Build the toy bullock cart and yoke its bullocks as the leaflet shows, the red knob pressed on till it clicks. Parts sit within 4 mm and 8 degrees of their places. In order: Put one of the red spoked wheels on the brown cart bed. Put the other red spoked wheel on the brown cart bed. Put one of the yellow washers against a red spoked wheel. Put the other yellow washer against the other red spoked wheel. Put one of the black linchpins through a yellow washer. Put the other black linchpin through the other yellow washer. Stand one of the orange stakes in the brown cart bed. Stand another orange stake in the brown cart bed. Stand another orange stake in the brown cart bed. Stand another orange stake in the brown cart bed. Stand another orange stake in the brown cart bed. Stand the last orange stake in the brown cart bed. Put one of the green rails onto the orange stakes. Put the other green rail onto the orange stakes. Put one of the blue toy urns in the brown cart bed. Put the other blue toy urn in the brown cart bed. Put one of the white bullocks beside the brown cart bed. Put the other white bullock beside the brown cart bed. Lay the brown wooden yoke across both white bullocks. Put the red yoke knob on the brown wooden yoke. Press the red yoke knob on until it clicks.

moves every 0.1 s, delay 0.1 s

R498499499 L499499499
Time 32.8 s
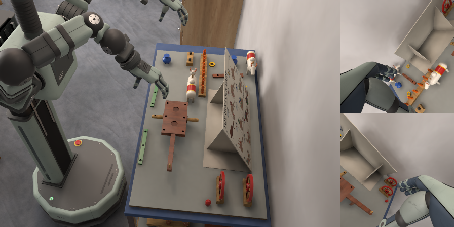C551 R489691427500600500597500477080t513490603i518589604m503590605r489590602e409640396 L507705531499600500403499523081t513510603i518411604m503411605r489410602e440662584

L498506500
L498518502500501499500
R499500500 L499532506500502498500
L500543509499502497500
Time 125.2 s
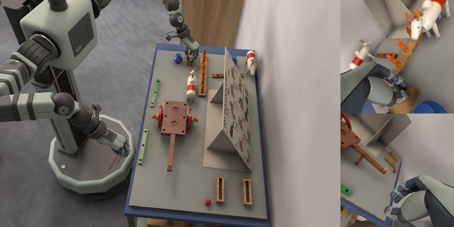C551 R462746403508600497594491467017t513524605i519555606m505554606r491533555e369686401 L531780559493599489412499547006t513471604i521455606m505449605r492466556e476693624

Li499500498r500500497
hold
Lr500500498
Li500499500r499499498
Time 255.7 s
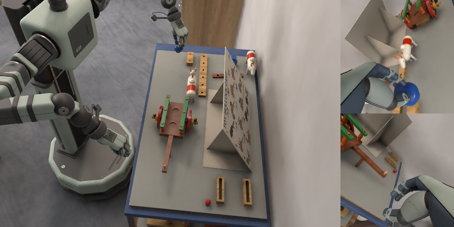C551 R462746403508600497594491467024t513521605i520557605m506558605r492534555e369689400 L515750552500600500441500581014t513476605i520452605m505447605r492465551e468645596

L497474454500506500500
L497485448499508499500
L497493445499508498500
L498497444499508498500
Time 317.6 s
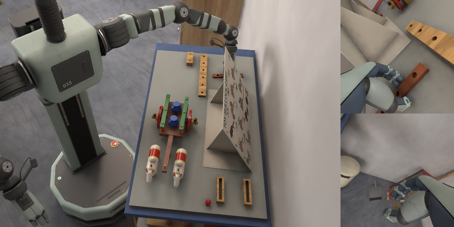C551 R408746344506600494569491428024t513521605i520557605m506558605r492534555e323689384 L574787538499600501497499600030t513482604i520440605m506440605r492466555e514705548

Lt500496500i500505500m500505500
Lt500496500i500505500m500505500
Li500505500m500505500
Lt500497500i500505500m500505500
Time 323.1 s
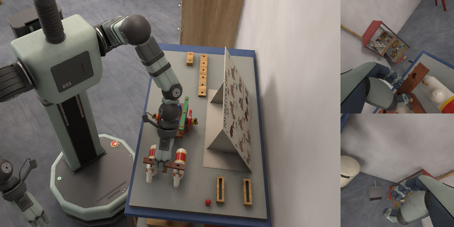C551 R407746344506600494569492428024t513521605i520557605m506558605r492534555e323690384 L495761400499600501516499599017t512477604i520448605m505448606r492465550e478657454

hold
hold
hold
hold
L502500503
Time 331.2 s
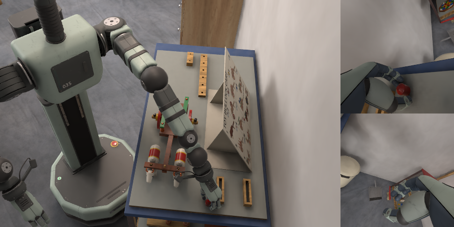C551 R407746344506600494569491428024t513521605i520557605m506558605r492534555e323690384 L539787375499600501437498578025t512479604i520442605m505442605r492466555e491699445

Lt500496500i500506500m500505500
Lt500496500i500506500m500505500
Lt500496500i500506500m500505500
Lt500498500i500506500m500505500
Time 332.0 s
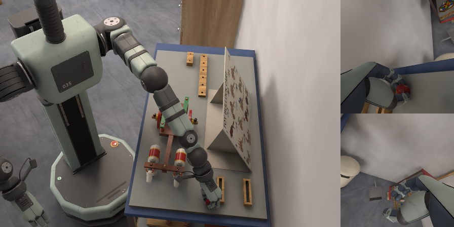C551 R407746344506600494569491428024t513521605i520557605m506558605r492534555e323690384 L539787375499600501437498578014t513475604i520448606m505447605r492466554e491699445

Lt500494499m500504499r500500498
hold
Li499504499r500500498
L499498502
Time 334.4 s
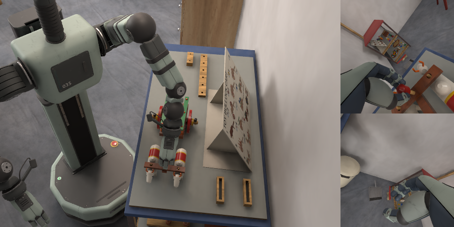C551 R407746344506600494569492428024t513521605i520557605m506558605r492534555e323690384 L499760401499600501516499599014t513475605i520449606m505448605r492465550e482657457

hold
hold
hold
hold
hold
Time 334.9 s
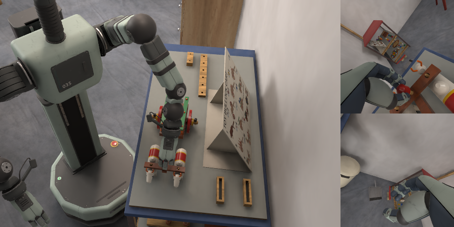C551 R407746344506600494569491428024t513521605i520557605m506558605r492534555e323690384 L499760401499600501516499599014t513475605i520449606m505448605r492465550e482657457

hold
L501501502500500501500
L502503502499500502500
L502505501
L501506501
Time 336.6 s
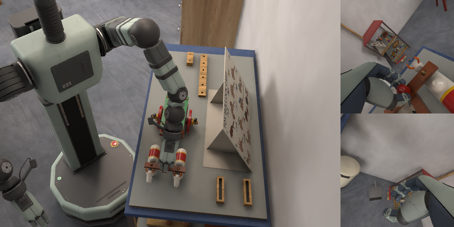C551 R407746344506600494569491428024t513521605i520557605m506558605r492534555e323690384 L500765401497600500516500599016t513476605i520448606m505447605r492465550e485660456

Lt500501500i500499500m500498500
Lt500503500i500497500m500497500
Lt500506500i500492500m500493500r500501502
Lt500507500i500490500m500492500r500501503
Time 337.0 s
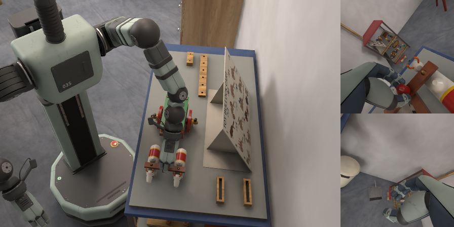C551 R407746344506600494569491428024t513521605i520557605m506558605r492534555e323690384 L500765401497600500516500599022t512479605i520445606m505444605r492465550e485660456

Lt500505500r500501504
Li500497500
Lr500500502
hold
Lr500500501
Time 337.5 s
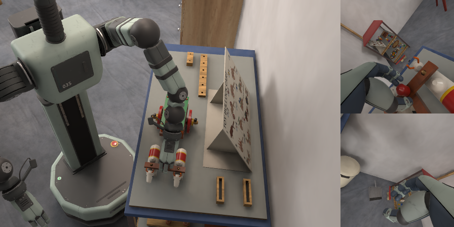C551 R407746344506600494569491428024t513521605i520557605m506558605r492534555e323690384 L500765401497600500516500599033t512484605i520438606m505438605r492466555e485660456

hold
Lt500499500
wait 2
R510500508500497500500t500504500i500497500m500497500 L500490502
R521501515500494500500t500506500i500495500m500495500 L501482504t500497500i500504500m500502500
R532502522500490501500 L502480514500502500500t500494500i500507500m500505500
R540502527501488501500t500505500i500495500m500495500 L504485527500503500500t500494500i500507500m500505500e499487512
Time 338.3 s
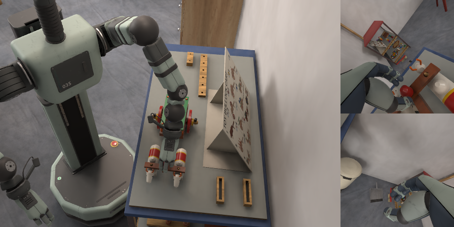C551 R413747347506600494573492432017t513525605i520554605m506555605r492534555e328685381 L500760402497600500516500599030t512482605i520440606m505439605r492466555e484656458

R545502530501487501500t500505500i500495500m500495500 L506489539500505500500t500494500i499507500m500505500
R546503530501487501500t500505500i500495500m500495500 L507492548500506500500t500495500i499507500m500505500
R546503530501486501500t500505500i500495500m500495500 L507492551500506500500t500495500i500507500m500505500
R545503531501486500500t500505500i500495500m500495500 L507492551500506499500t500494500i500507500m500505500
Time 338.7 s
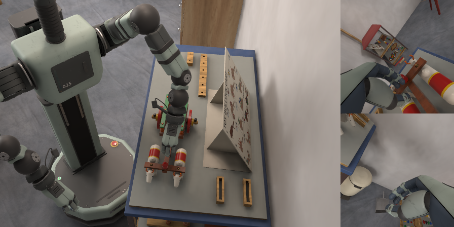C551 R431748359504600496584494447006t513530605i520548605m506549605r492534555e346676375 L503756418498600500523500597016t513475605i520449606m505445605r492466555e486650466

R545503531500486500500t500505500i500495500m500495500 L507493551501506499500t500494500i500507500m500505500
R545503530500486500500t500505500i500495500m499495500e547496494 L506493551501506500500t500494500i500507499m500505500
R546503530501486501500t500505498i500497499m499498499 L506493549501506500500t500494500m500505500
R546503530501486501500t501509497i499494498m499496498r500500498 L506495544501505500500t500494500m500505500
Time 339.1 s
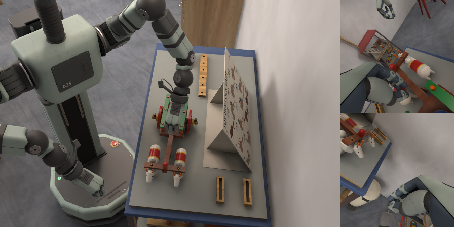C551 R451750371504600498593495465000t513535605i520544606m505544605r492534555e366673373 L506752439499600501531500595002t513469605i520457606m505451605r492466555e490646477

R545503529500486501500t501511496i499494498m500495498 L504502531500504500500m500506500
R545503529500487500500t500505499i499497499m500497500r500500497 L502508519t500496499m500501500
R545504529501487500500i499497499 L500507509t501493498i499503499m500502499r500500499
R545504529501486501500t500503499i499498499m500499499r500500498e547507511 L499502503501500500500t501491497i499504499m500502498r500500498
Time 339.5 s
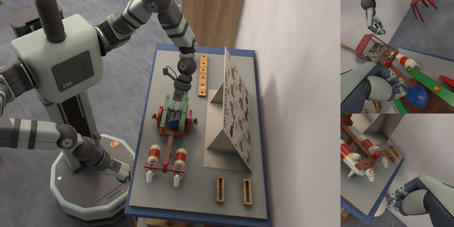C551 R470751382503600499599497483000t513536605i520542606m505543605r492534553e386672375 L508754450499600501535500593000t513465605i520458606m505455606r492466555e494646481

R545503529500486501500r500501499e546509514 L499499500t500495498i499503499m500502499r500500497
R544503530500487501500r500501501e545510517
R542502529500487500500t500505498i499497499m500498499 Lt500497499i499502499m500501500
R539503526500488500500r500500501 Lt501496499
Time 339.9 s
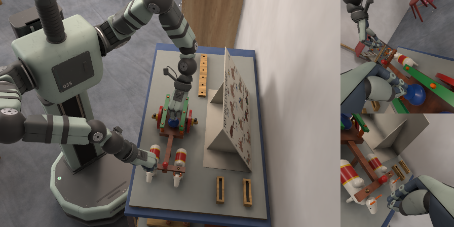C551 R490753394501600500600499503000t513536605i520543605m505543605r492535552e404676382 L508754450499600501536499593000t512464605i520459605m506456605r492466552e494646481

R528508518500491500500r500500499 Lr500500501
R516511511500495500500
R505508504 Lt501496499
hold
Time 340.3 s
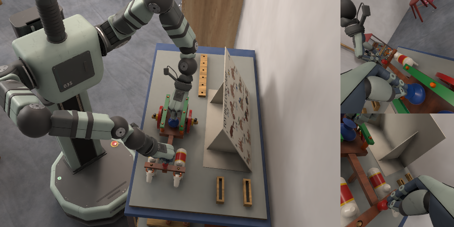C551 R501757401500600500599500514000t513536604i520542606m505543605r492535552e413679386 L508754450499600501536499593000t512465605i520460605m506456605r492466553e494646481

R498499500
Lr500500501
hold
hold
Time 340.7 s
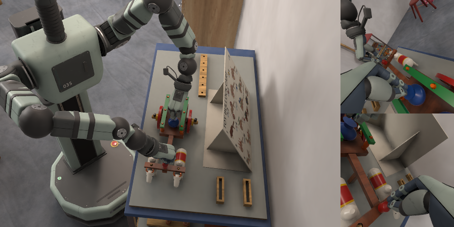C551 R501757401500600500599500514000t513536604i520542606m505543605r492535551e413679386 L508754450499600501536499593000t512465605i520460605m506456605r492466554e494646481

R498500499 L498500500
R497500499 L497500499
Li500499500
L498499500
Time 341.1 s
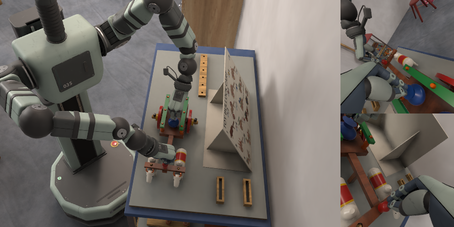C551 R501757400500600500599500514000t513536604i520542606m505543605r492535551e413679386 L508754450499600501536499593000t512465605i520460605m506456605r492466554e494646481

hold
hold
Li501499500
Lt501496498
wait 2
Lt501495498r500500499
Lt501494498i500499500m499502499
L499502500r500500498
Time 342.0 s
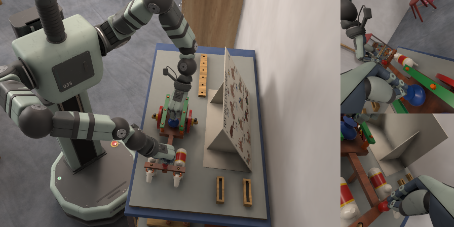C551 R501757400500600500599500514000t513536604i520542606m505543605r492535551e413679386 L508754450499600501536499593000t512465604i520460605m505456605r492466553e494646481

L499508500
R499500500500499500500 L499511501500500499500r500499498
R499502499499499500500 L498512501
R499504499 L498510501t501493498i500501499
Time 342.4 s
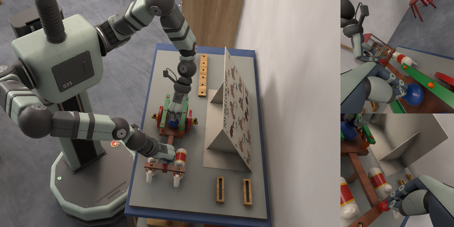C551 R500757400500600500599500515000t513536604i520542606m505543605r492535551e413680386 L508756450500600501536499593000t511464604i520460605m505457605r492465551e495648480

R499505499 Lt502489497i499503499m500504498r500500499
R500506499 L500510500t503488496i498504498r500500498
R500507499500500500500
R499509499t501509497i499495498m500497499 Lt503490497i499503499r500500498
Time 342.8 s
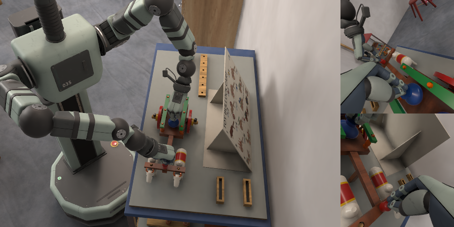C551 R501758400501600499599499515000t512536604i520542605m505542604r492535551e414681386 L507757450500600501536499593000t511462604i519461604m505456605r492465550e496648480

R499511499t501511496m500497499r500501498 Lr500499498
R499512499t501509498m500498500
Rr500500499 Lt503493497i499501499m500503498
Lt502494498i499501499m500502499r500500501
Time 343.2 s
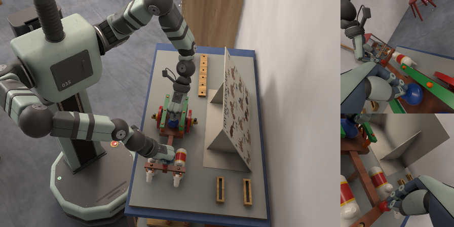C551 R501759400502600499599498515000t513536605i520541605m506541604r492535550e414681386 L507756450500600501536499593000t511462604i520460605m505456605r492464548e496648479

Lr500501502
Lt503490497i499503499m500504498r500500501
Lt503490497
Lt503491497i500502499
R498509499t501508497 Lt503494498i500501499m500503499
R498505499 Lt503495498m500502499r500501501
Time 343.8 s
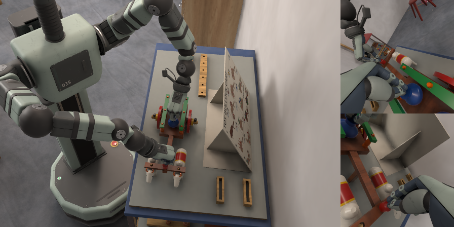C551 R501759400502600499599498515000t513536605i520541605m506541604r492535550e414681386 L507756450500600501536499593000t510462604i519461605m505456605r492464549e496648479

R499501499r500500499
R499497499 L500509500r500501502
R499495499t500506498i499498500m500499500 L500508500t502493498m500503499
Rt500495500i500506501m500507501r500500502 Lr499500500
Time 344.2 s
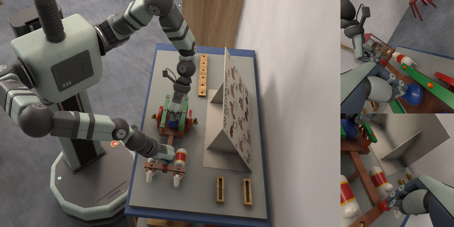C551 R500758400500600499599500515000t513537605i520542605m506542605r492535549e414680386 L507756450500600501536499593000t511463604i519461604m505456605r492465550e495648480

Rt500484500i501514501m501516501r500499505 L499508501
Rt500481500i500517500m501517500r500499506 Lt502494498m500502499
Ri500514500m499513500 Lt502495499i500499500
Ri499508499m499506499 Lr501500501
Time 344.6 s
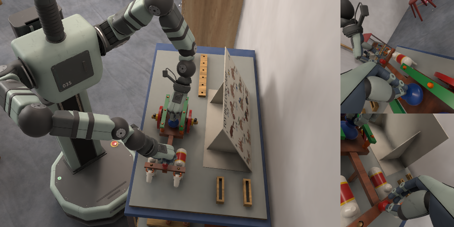C551 R500757400500600499599500515021t513523605i521556606m507557606r492534554e413679386 L507756450500600501536499593000t511463604i519461604m506456605r491465550e495648480

hold
R500500500 Lt502496499m499501499
Lr500500501
Lr500500502
R500503500
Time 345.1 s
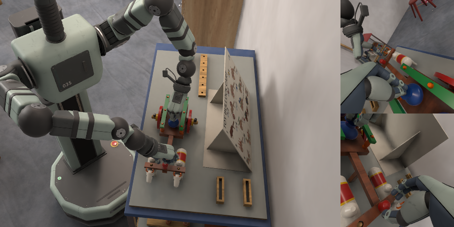C551 R500757400500600499599500515030t513518605i520561605m505561605r492534555e413679386 L507756450500600501536499593000t511463604i519460605m505455605r492465551e495648480

R500509500 Lt502496499r500500501
R499513500
R499514500 Lr500500499
R500510500
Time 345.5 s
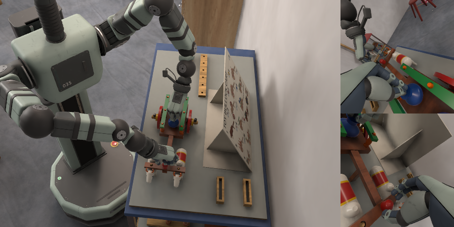C551 R500761400500600499599500515030t513518605i520561605m505561605r492534555e414682386 L507756450500600501536499593000t511463604i519460605m505455605r492465553e495648480

R500505500
R500501499
hold
Rt500505500i500497500m500497500
Rt500506500i500495500m500496500
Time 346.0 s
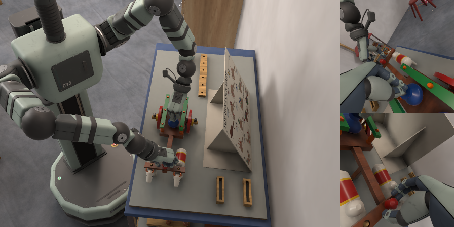C551 R500763400500600499599500515030t513518605i520561605m505561605r492534555e414683386 L507756450500600501536499593000t511463604i519460605m505455605r492465552e495648480

R500500500t500506500m500496500 Li501500500m500502499
Rt500505500i500495500m500496500
Rt500505500i500495500m500496500
Rt500505500i500495500m500496500 Li500499500
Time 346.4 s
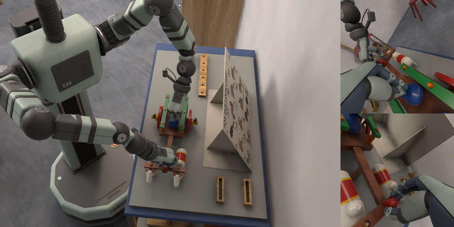C551 R500763400500600499599500515018t513524605i520555605m505556605r492534555e414683386 L507756450500600501536499593000t511463604i520460605m505455605r492465552e495648480

Rt499500500i500495500m500495500 Lt501497498
Ri500495500m500501500 Lr500500501
Rt500505499i500499500m500499500
Rt501510498i499499499m500498499r500500498 Lt502495498i500500499m500503499r500500499
